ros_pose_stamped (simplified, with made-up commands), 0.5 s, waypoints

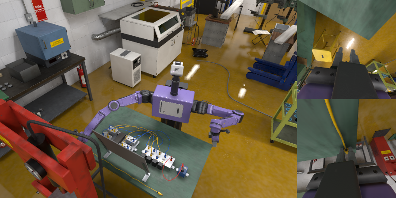R 503 -724 868, -15 -55 -82, 97 -26 0, 15. L 309 384 1052, -1 18 -98, -100 -5 0, 26. Base. Camera 1323 124 2244, -74 -20 -64, -28 96 2
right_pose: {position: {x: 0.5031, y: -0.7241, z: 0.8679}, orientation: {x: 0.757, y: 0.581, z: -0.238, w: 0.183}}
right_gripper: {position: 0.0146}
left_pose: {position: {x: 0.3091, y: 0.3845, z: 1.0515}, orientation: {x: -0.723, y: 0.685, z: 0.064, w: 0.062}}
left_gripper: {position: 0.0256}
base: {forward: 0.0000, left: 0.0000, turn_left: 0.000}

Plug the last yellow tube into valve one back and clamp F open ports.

right_pose: {position: {x: 0.5059, y: -0.7338, z: 0.9679}, orientation: {x: 0.748, y: 0.585, z: -0.187, w: 0.253}}
right_gripper: {position: 0.0000}
left_pose: {position: {x: 0.3097, y: 0.3843, z: 1.0507}, orientation: {x: -0.723, y: 0.685, z: 0.065, w: 0.063}}
base: {forward: 0.0002, left: 0.0000, turn_left: 0.001}
